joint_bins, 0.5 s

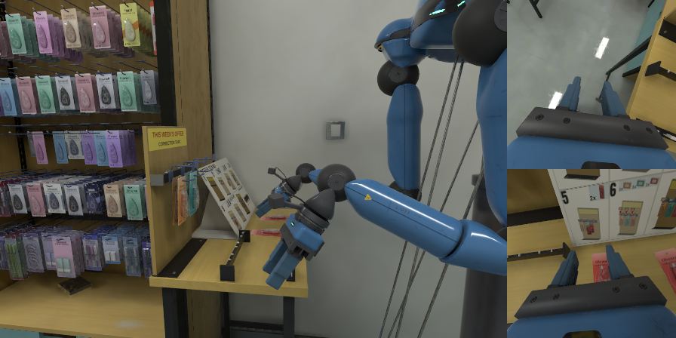R joints 16 -12 117 12 -58 160, 518 -298 99, 76 -3 -65, 1 -100 5, 52. L joints -13 -17 132 -15 -84 -156, 429 195 117, 55 14 -82, 24 -97 0, 40. Torso joints 693. Base. Camera 384 719 410, 15 -98 -14, -99 -15 -2

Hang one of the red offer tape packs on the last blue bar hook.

145 129 130 123 76 130 141 128 128 128 128 128 128 108 128 128 128 128
